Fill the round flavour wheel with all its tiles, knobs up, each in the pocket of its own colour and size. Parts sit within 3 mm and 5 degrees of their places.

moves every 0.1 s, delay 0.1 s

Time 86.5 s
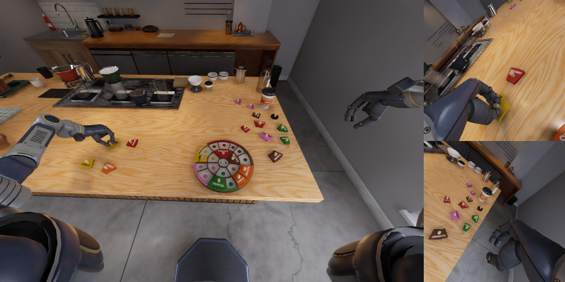C549 R616575338500600500504500600020t515529624i524564625m506564625r490540566l479539560e618578258 L365635367500600500453500411006t515463625i524441626m507442625r490460565l479461558e377572274

L500479499
L501479499
L501484499
L500490499
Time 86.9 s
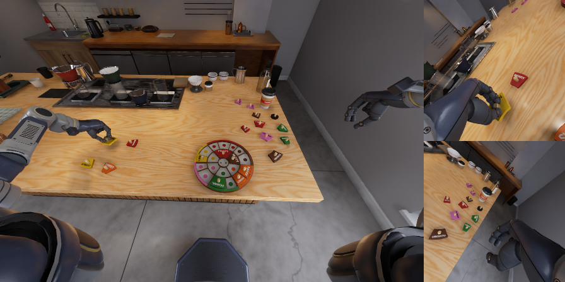C549 R616575338500600500504500600020t515529624i524564625m506564625r490540566l479539560e618578258 L365626367500600500454500411006t515463625i524441626m507442625r490460565l479461558e376568273

hold
hold
hold
hold
L508498498500499500500
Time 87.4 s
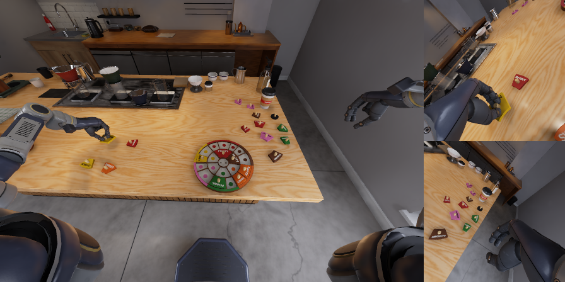C549 R616575338500600500504500600020t515529624i524564625m506564625r490540566l479539560e618578258 L365624367500600500454500411006t515463625i524441626m507442625r490460565l479461558e376567273

L518497497500498500500e496497490
L533498496500496501500e493493485
L548499495501494500500e493493481
L557499493501491500500e494489486
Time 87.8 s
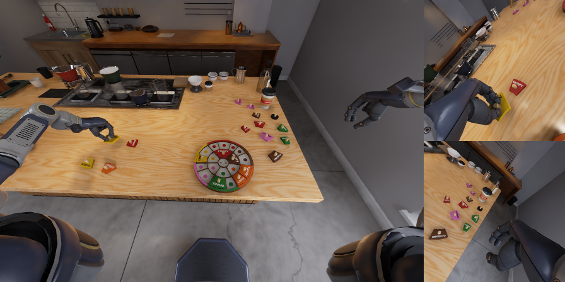C549 R616575338500600500504500600020t515529624i524564625m506564625r490540566l479539560e618578258 L373623366500600500457500410006t515463625i524441626m507442625r490460565l479461558e374565268

L560498493500488500500e496479494
L559499493500487499500e499472504
L556499494500486499500e503469512
L555500494500485499500e505483516
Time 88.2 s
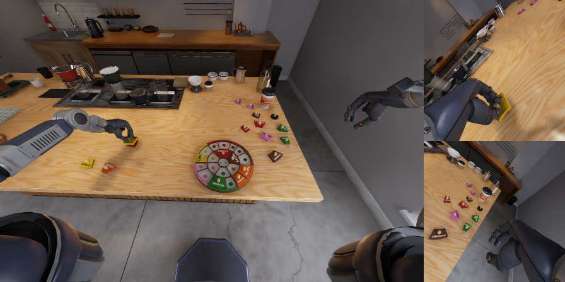C549 R616575338500600500504500600020t515529624i524564625m506564625r490540566l479539560e618578258 L398623364499600500472500404006t515463625i524441626m507442625r490460565l479461558e372557265

L553500494500483499500e505510518
Re500500500 L553499494500482499500e509517525
L556498495500480500500
L559499495500478500500
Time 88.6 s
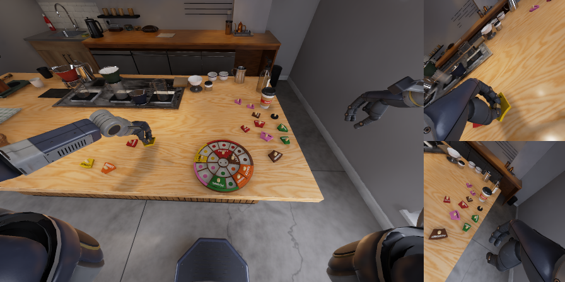C549 R616574338500600500504500600020t515529624i524564625m506564625r490540566l479539560e618578258 L423623361500600500496500400006t515463625i524441626m507442625r490460565l479461558e374556273

L561499495501478500500e531510551
L561499494501480500500e540508553
L561499493500481500500e550508553
L560500493500483500500e556510548
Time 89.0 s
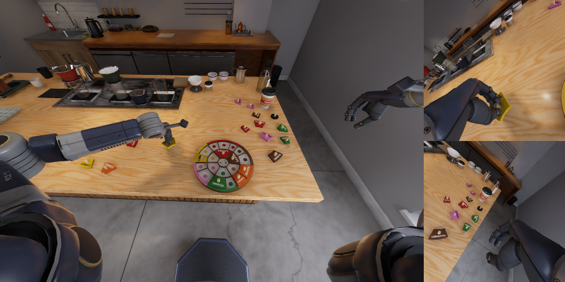C549 R616575338500600500504500600020t515529624i524564625m506564625r490540566l479539560e618578258 L449623359500600501527501404006t515463625i524441626m507442625r490460565l479461558e388560294

L560501493500485499500e560509541
L559503493500488499500e561502534
L554504494500491500500e559501526
L544504495500493500500e550503517
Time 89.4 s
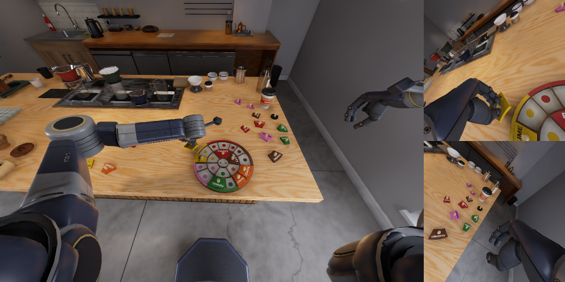C549 R616575338500600500504500600020t515529624i524564625m506564625r490540566l479539560e618578258 L476624356500600501549500413006t515463625i524441626m507442625r490460565l479461558e413563312

L529504496500496500500
L514502497
L504501498
L499500499500500499500
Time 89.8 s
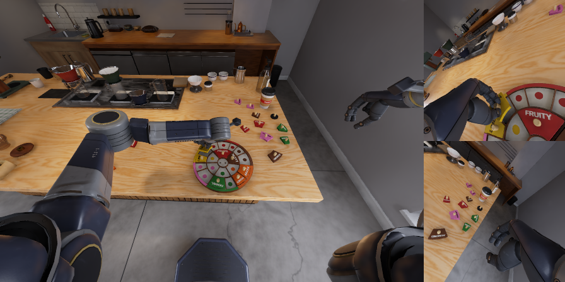C549 R616575338500600500504500600020t515529624i524564625m506564625r490540566l479539560e617578258 L490625354499600500555501416006t515463625i524441626m507442625r490460565l479461558e428564317

hold
hold
L500499499
hold
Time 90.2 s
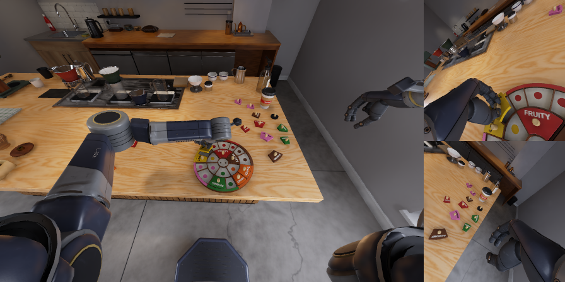C549 R616575338500600500504500600020t515529624i524564625m506564625r490540566l479539560e618578258 L491626354500600500555500416006t515463625i524441626m507442625r490460565l479461558e429564317

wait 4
L498500499
hold
hold
L498499498
hold
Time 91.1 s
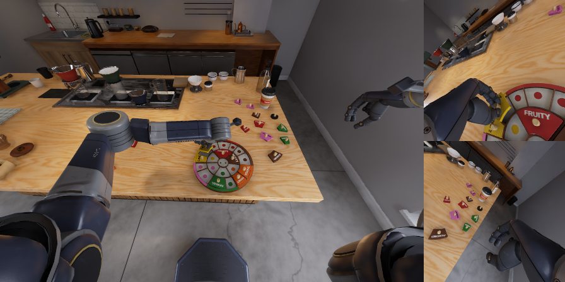C549 R616575338500600500504500600020t515529624i524564625m506564625r490540566l479539560e618578258 L491626355500600500555500416006t515463625i524441626m507442625r490460565l479461558e429564317

hold
hold
L498501499500502500500
L498503498500503500500
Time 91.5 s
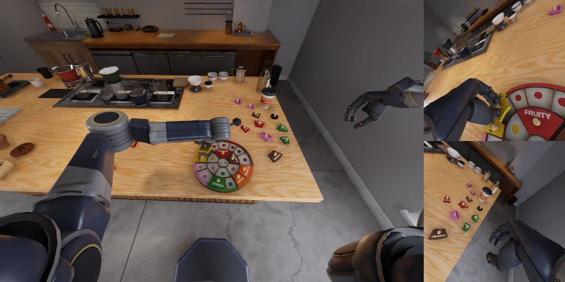C549 R616575338500600500504500600020t515529624i524564625m506564625r490540566l479539560e618578258 L490626354500600500554500416006t515463625i524441626m507442625r490460565l479461558e429564317

L498506498500503500500
L498509498500503500500
L498510499500502500500
L499509499
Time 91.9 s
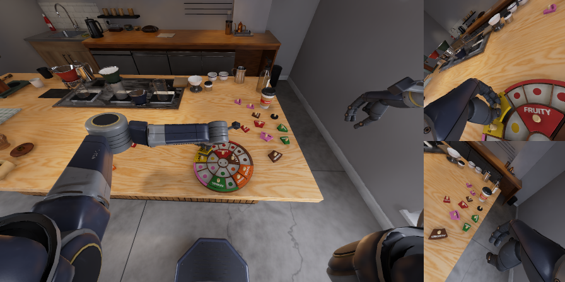C549 R616575338500600500504500600020t515529624i524564625m506564625r490540566l479539560e618578258 L490629354500600500550500414006t515463625i524441626m507442625r490460565l479461558e427566317

L499508499
L499507499
L499505499
L499504499
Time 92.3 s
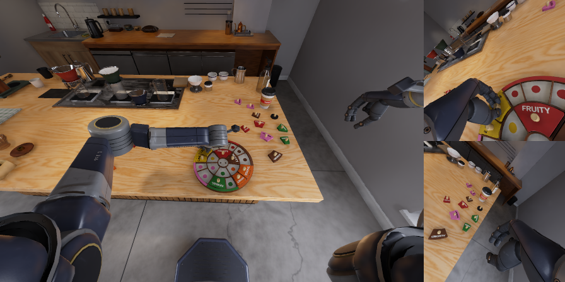C549 R616575338500600500504500600020t515529624i524564625m506564625r490540566l479539560e618578258 L490633354500600500550500413006t515463625i524441626m507442625r490460565l479461558e427568316

L498503499
L498503499
hold
hold
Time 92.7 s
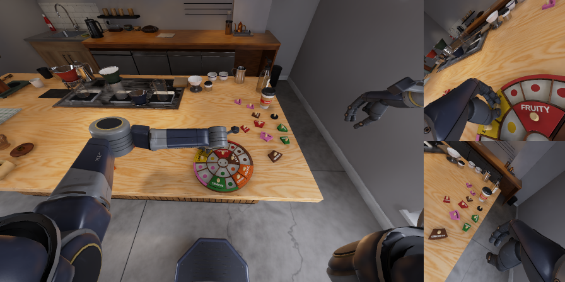C549 R616575338500600500504500600020t515529624i524564625m506564625r490540566l479539560e618578258 L490634354500600500550500414006t515463625i523441626m507442625r490460565l479461558e427569316

hold
Lt500499500
Li500501500
Lt500501500i500499500m500499500
Lt500502500i500498500m500497500
Lt500504500i500496500m500496500
Lt500504500i500496500m500496500
Lt500504500m500498500
hold
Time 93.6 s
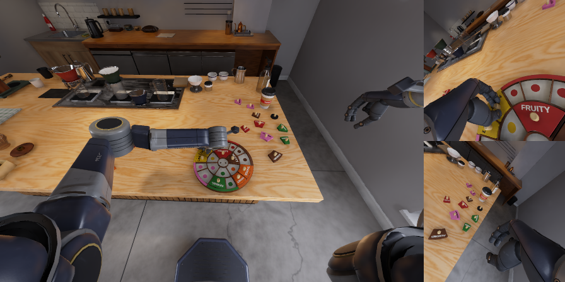C549 R616575338500600500504500600020t515529624i524564625m506564625r490540566l479539560e618578258 L490634354500600500550500414013t514467625i524438626m507439625r490460565l479461558e427569316

hold
hold
L499495499t501504500i500497500m500497500
L499490499t501503500i500498500r500500501l500500501
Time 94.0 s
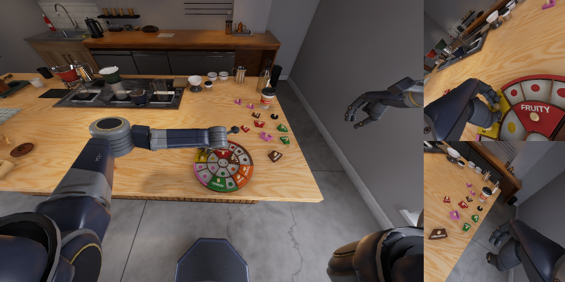C549 R616575338500600500504500600020t515529624i524564625m506564625r490540566l479539560e618578258 L490634354500600500550500414017t514469625i524436626m507438625r490460565l479461558e427569316

L499484499
L497480498t500500499
L491482497i500501499
L482488496500499500500
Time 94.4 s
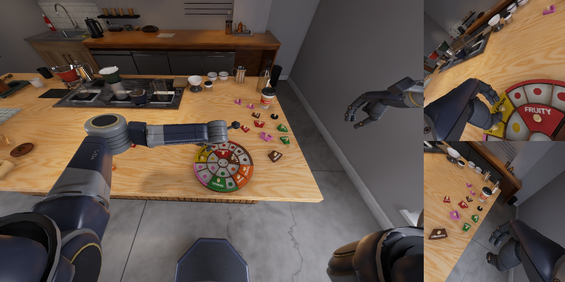C549 R616575338500600500504500600020t515529624i524564625m506564625r490540566l479539560e618578258 L489627354500600500550500413021t515471624i524435626m507435625r490460566l479461559e426566316

L466494493500498500500
L452498490500497500500e457498485
L446500488500496500500e455495481
L445499488500495500500e455497476
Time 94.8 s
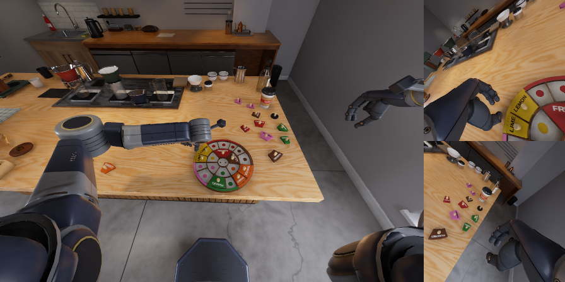C549 R616574338500600500504500600020t515529624i524564625m506564625r490540566l479539560e618577258 L473623351500600500553500415021t515471624i524436625m507435625r490460566l479461559e413563312

L446499488500494500500e459497473
L446500488500493500500e461495470
L446500489500492500500e463496467
L446500489499491500500e466497465
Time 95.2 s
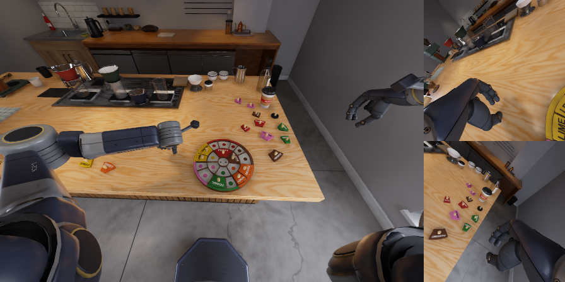C549 R616573338500600500504500600020t515529624i524564625m506564625r490540566l479539560e618577259 L449623346500600501561500421021t515471624i524436625m507435625r490460566l479461559e394561300

L446500488499491501500e470497464
L446500488500491501500e474495463
L446499488500491500500e476494460
L446499488500491500500e479495459
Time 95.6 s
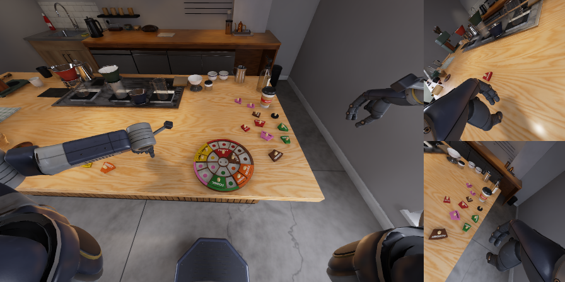C549 R616573338500600500504500600020t515529624i524564625m506564625r490540566l479539560e618577259 L425623341500600500572500430021t515471624i524436625m507435625r490460566l479461559e380560283

L446500488500492500500e483493460
L446500489500492500500e486495460
L446501489500493500500e490496462
L446503489500495501500e492495463
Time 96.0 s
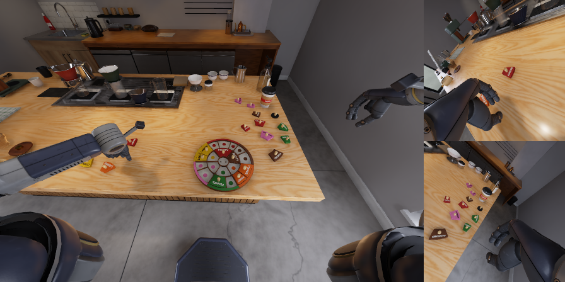C549 R616573338500600500504500600020t515529624i524564625m506564625r490540566l479539560e618577259 L401623337500600500580500440021t515471624i524436625m507435625r490460566l479461559e372557264

L448506488500496501500e495497467
L453507489501496500500e497500470
L467507492
L481505495
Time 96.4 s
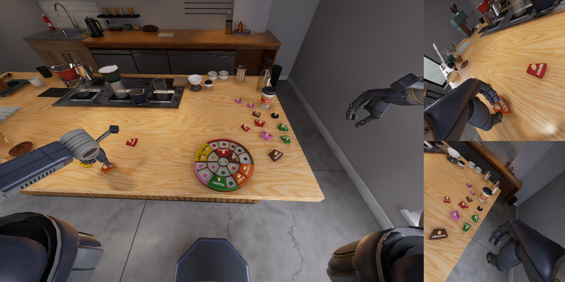C549 R616573338500600500504500600020t515529624i524564625m506564625r490540566l479539560e618577259 L379626333500600500584500445021t515471624i524436625m507435625r490460566l479461559e369556249

L492502498
hold
hold
hold
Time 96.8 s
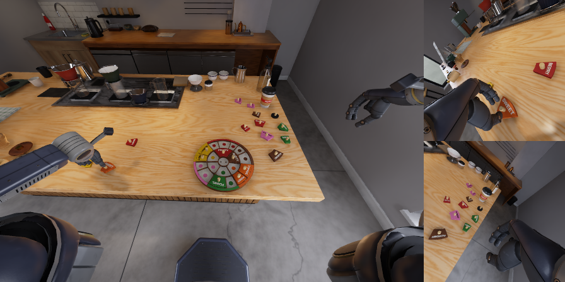C549 R616573339500600500504500600020t515529624i524564625m506564625r490540566l479539560e618577259 L376627332500600500583500445021t515471624i524436625m507435625r490460566l479461559e369557246

hold
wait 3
L501499499
hold
hold
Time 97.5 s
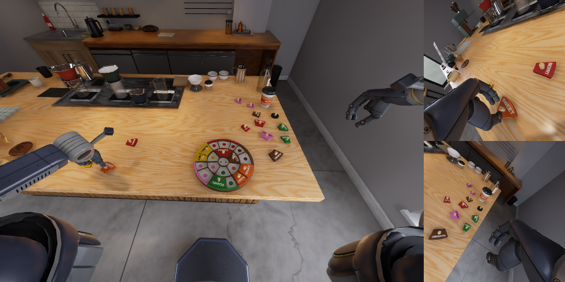C549 R616573338500600500504500600020t515529624i524564625m506564625r490540566l479539560e618577259 L376627332500600500583500445021t515471624i524436625m507435625r490460566l479461559e369556246

L500500499
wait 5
L499502499
L498504499
L498508499
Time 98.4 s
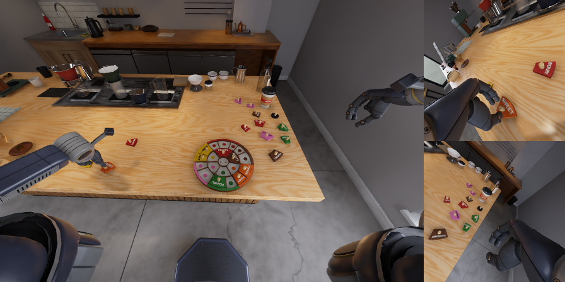C549 R616573338500600500504500600020t515529624i524564625m506564625r490540566l479539560e618577259 L376628332500600500583500445021t515471624i524436625m507435625r490460566l479461559e369557246

L498511499
L499511500
L500510500
L500507499e500500503
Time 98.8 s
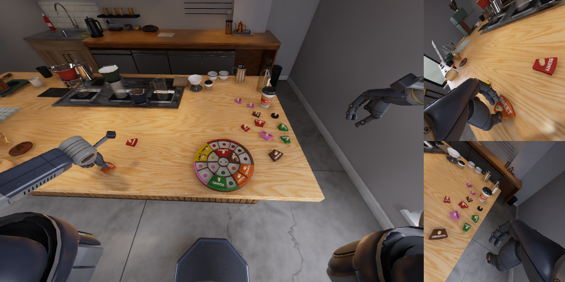C549 R616573338500600500504500600020t515529624i524564625m506564625r490540566l479539560e618577259 L376632332500600500583500445021t515471624i524436625m507435625r490460566l479461559e369560246

L500504499e500499503
L500501499
hold
hold
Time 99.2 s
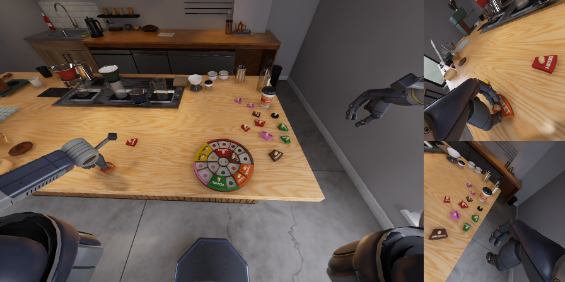C549 R616573338500600500504500600020t515529624i524564625m506564625r490540566l479539560e618577259 L375634332500600500583500445021t515471624i524436625m507435625r490460566l479461559e369560247

hold
Lt500496500i500504500m500505500
hold
Li500504500m500505500
Lt500497500i500504500m500505500
Lt500497500i500504500m500505500
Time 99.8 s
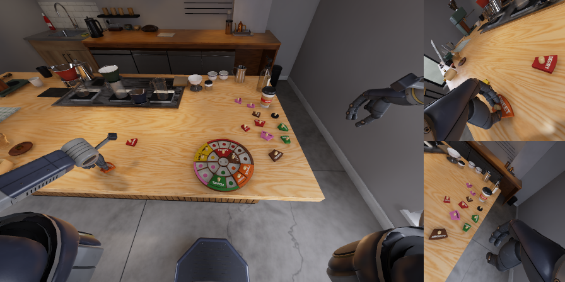C549 R616573338500600500504500600020t515529624i524564625m506564625r490540566l479539560e618577259 L376634332500600500583500445013t515468624i524439625m507440625r490460566l479461559e369560247

Lt500497500i500504500m500505500
Lt500496500i500504500m500505500
Lt500501500i500505500m499500500
Lt500499500i499500500m500501499
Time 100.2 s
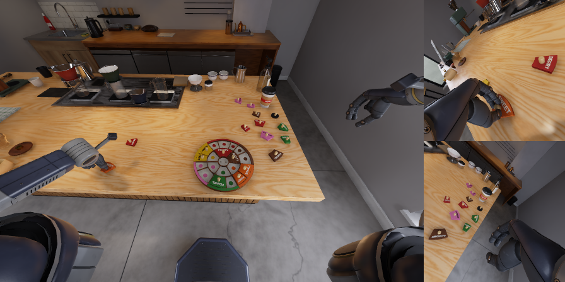C549 R616573338500600500504500600020t515529624i524564625m506564625r490540566l479539560e618577259 L376634332500600500583500445007t515466624i524443625m507445626r490460566l479461559e369560247

Li500499499r500500499l500500499
L500498499
L500496499
L500490499
